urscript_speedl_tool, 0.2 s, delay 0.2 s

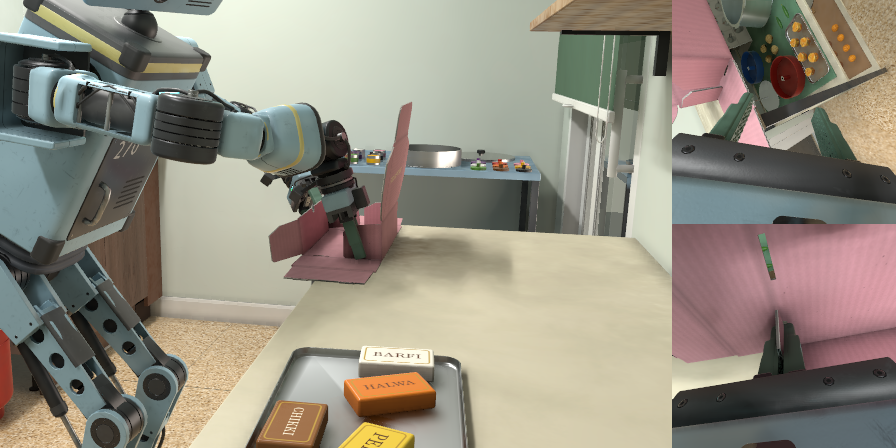R 49 331 1308, 34 94 -6, 18 -1 98, 2. L -33 352 1658, 41 67 -62, -23 73 65, 70. Base. Camera 1168, 0 21 98, 100 -2 0

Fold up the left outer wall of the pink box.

speedl(in_tool([0.000, 0.000, 0.000, 0.00, 0.00, 0.00]), a=5) # right
rq_move(255) # right
speedl(in_tool([-0.037, -0.015, 0.140, 0.04, -0.06, 0.00]), a=5) # left
rq_move(92) # left
set_base([0.000, 0.000, 0.00])
